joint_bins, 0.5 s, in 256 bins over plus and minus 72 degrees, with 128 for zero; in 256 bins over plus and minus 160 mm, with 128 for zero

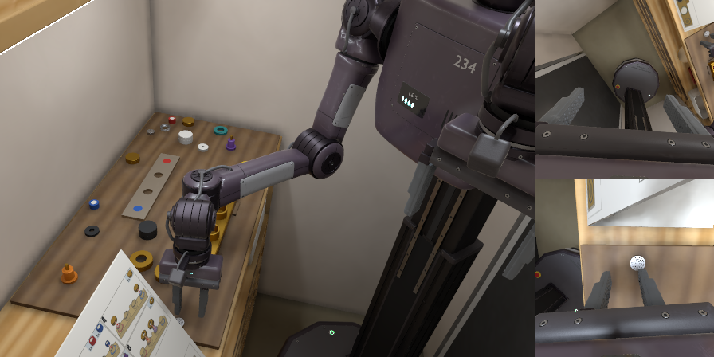R joints 14 -4 0 78 -53 -84 1, 518 -104 52, 10 16 -98, 79 -61 -2, 37. L joints 166 47 -132 126 -83 48 164, 354 228 482, 0 0 -100, 19 -98 0, 110. Torso joints 885. Base. Camera 759 391 809, -49 -63 -61, -83 54 11

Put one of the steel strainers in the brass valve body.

135 127 132 121 118 125 117 85 128 128 128 128 128 128 128 255 128 128 128 128
